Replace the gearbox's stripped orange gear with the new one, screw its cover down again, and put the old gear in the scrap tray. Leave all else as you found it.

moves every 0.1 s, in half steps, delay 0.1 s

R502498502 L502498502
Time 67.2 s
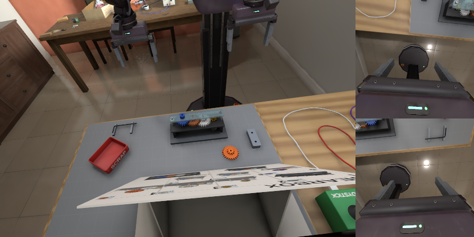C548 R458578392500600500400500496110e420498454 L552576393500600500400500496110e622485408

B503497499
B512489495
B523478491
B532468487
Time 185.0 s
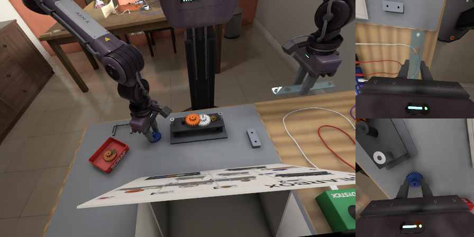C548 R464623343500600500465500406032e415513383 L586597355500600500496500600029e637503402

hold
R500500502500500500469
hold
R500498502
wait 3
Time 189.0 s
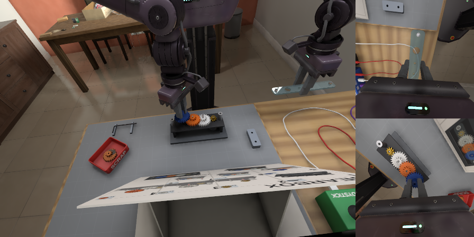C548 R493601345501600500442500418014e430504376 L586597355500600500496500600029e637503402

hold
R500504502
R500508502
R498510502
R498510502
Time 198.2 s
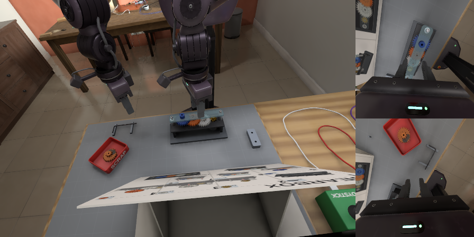C548 R450594350500600500447500585024e404496401 L509599346500600500454500589038e576503365

L558492504500404500500e552496505
R500498502 L558496504500410500500e554506505
L552498505500428500500
L540498504500452500500
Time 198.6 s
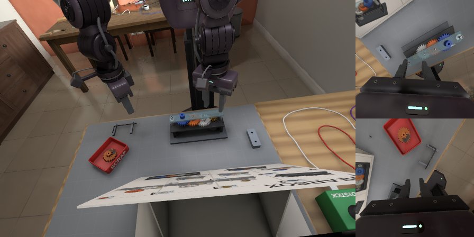C548 R450594350500600500447500585024e404496401 L521598347500600500409500542038e588504366

L524500501500476500500
L510500502500492500500
L503498503
hold
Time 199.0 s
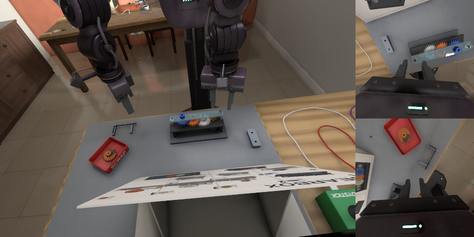C548 R450594350500600500447500585024e404496401 L524598347500600500405500532038e591505367

hold
hold
L502512502500500500476
L502526502
L503528503502500500500
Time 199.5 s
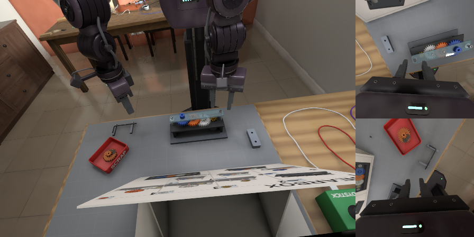C548 R450594350500600500447500585024e404496401 L524600347500600500405500532038e591506366

L503520503
L502512502
hold
L502498502
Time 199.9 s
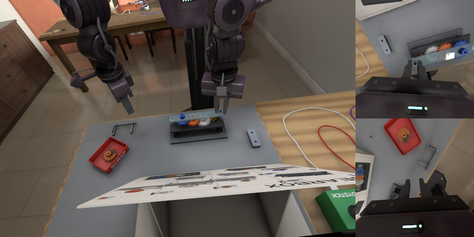C548 R450594350500600500447500585024e404496401 L524604347500600501405500532014e590508366

hold
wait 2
L502498500500500500486
hold
hold
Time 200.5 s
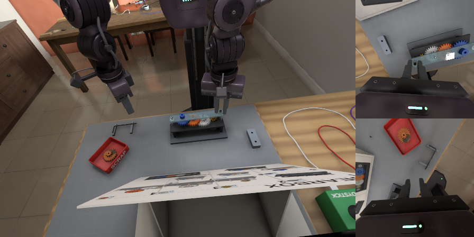C548 R450594350500600500447500585024e404496401 L524604347500600501405500532014e590508366

hold
hold
hold
L503500503498524500500
L503500503498568500500e489478502
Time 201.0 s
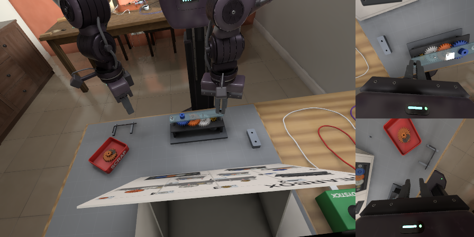C548 R450594350500600500447500585024e404496401 L524604347500600501406500534007e590508366

L503500503500598500500
L503500503500608500500
L503500503500608500500e487476503
L503500503500608500500
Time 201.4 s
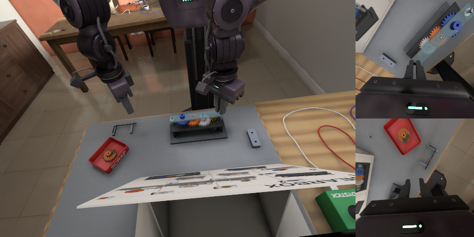C548 R450594350500600500447500585024e404496401 L524604347500600500452500588007e588502367

L503498503500608500500
L503498503500608500500e480472506
L503498503500608500500
L503498503500608500500
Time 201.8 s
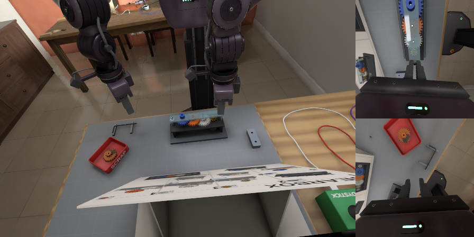C548 R450594350500600500447500585024e404496401 L524604347500600501532499595007e585496368

L503498503500608500500e478472508
L503498503500608502500
L503498503498608502500e487484505
L503498503498608500500e489494502
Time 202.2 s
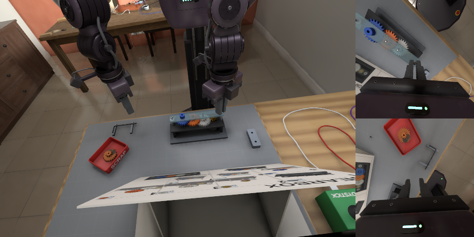C548 R450594350500600500447500585024e404496401 L524604347500600501591500541007e582490370

L503498503500608500500e494502499
L503498503500610500500e497504497
L503498503500608500500e497504497
L503498503500608500500e494500499
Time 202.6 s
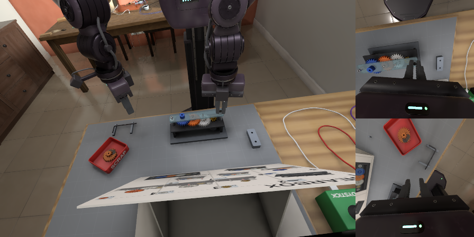C548 R450594350500600500447500585024e404496401 L524604347500600500592500461007e581490370

L503498503500608500500e494498501
L503498503500608500500e496502499
L503498503500608500500e496502499
L503498503500608500500e498504498
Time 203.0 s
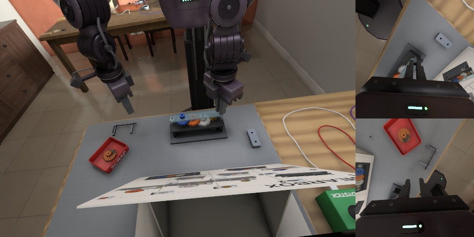C548 R450594350500600500447500585024e404496401 L524604347500600500534500406007e581489370

L503498503500608500500e498504498
L503498503500608500500e498502500
L503498503500608500500e498506498
L503498503500608500500
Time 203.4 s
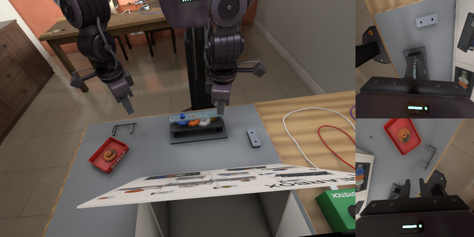C548 R450594350500600500447500585024e404496401 L524604347500600500454500411007e581490370

L503498503500608500500
L503498503500608500500
L503498503500584500500
L503498503500540500500
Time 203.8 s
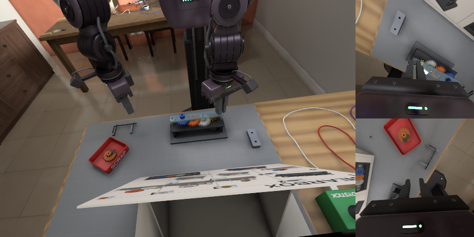C548 R450594350500600500447500585024e404496401 L524604347500600500404500470007e578485372

hold
hold
L503498503500500500515
L503498503500500500507
hold
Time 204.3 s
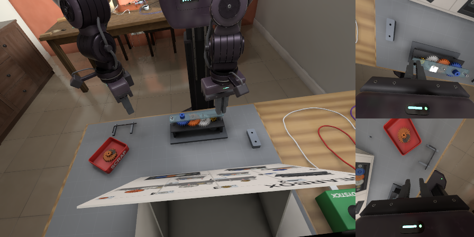C548 R450594350500600500447500585024e404496401 L524604347500600500402500481007e577485372

hold
hold
L502498502500498500500
L500498500500490500500
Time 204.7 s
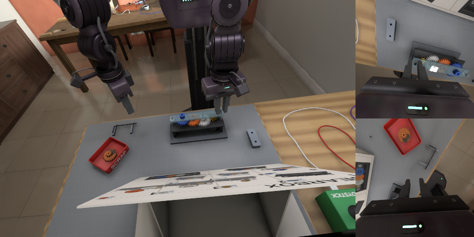C548 R450594350500600500447500585024e404496401 L524604347500600500402500480014e577485372

L500500500500454500500
L502500502500414500500
L502498502500396500500
L502498502500392500500
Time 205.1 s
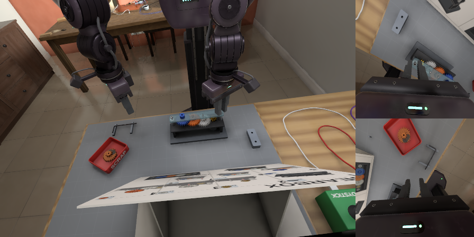C548 R450594350500600500447500585024e404496401 L524604347500600500426500432014e581489370

L502500502500392500500
L502500502500392500500
L502498502500392500500
L502498502500392500500
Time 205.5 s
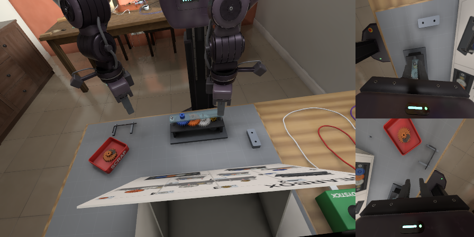C548 R450594350500600500447500585024e404496401 L524604347500600501499501400014e586496368

L502500502500392498500
L502500502500390498500e506526493
L502498502498392500500
L502498502500392500500
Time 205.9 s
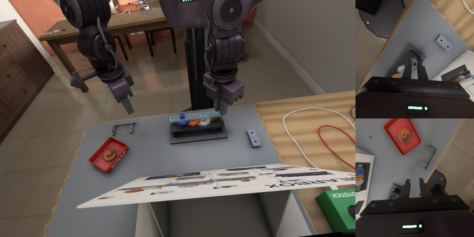C548 R450594350500600500447500585024e404496401 L524604347500600500573500432014e588502366

L503498503500392500500
L504500501500392500500e507526495
L502500502500392500500e498508498
L500498502500390500500e494500499
